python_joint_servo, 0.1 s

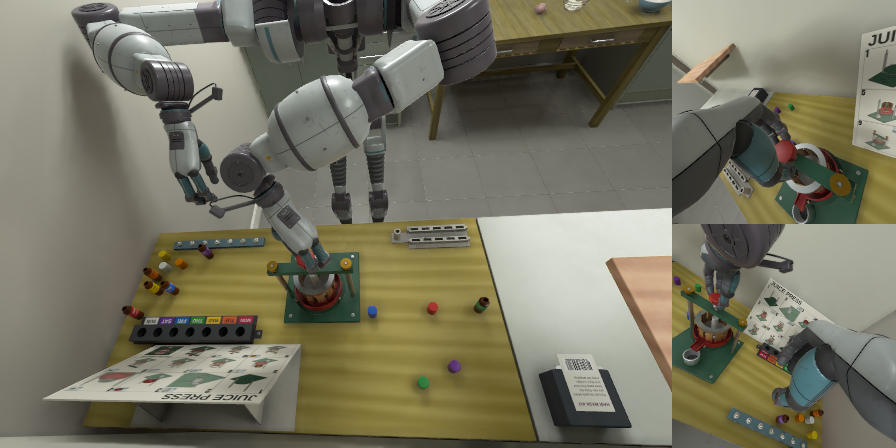R joints 152 80 -134 132 70 -67 56, 539 -352 346, -1 0 -100, 100 -2 -1, 40, tips 21 28 153, 34 89 155, 9 88 154. L joints 116 4 -112 86 79 -95 131, 708 -110 264, 0 -1 -100, -62 -79 1, 38, tips 22 -30 153, 34 -89 154, 9 -89 154. Torso joints 551. Base. Camera 1045 53 899, -55 -11 -82, -2 99 -13
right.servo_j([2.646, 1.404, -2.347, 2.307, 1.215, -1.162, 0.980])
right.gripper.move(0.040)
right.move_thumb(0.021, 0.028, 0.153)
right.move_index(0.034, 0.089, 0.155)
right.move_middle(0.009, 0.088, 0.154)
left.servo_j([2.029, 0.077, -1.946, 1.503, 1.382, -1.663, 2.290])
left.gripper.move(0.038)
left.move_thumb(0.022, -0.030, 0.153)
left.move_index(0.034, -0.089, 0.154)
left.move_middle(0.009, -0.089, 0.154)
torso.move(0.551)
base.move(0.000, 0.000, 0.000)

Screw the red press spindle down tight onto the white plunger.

right.servo_j([2.649, 1.406, -2.345, 2.308, 1.216, -1.165, 0.978])
right.gripper.move(0.041)
right.move_index(0.034, 0.088, 0.154)
left.servo_j([2.065, 0.180, -1.965, 1.669, 1.220, -1.431, 1.993])
left.gripper.move(0.023)
left.move_thumb(0.023, -0.051, 0.147)
left.move_index(0.033, -0.077, 0.151)
left.move_middle(0.009, -0.079, 0.151)
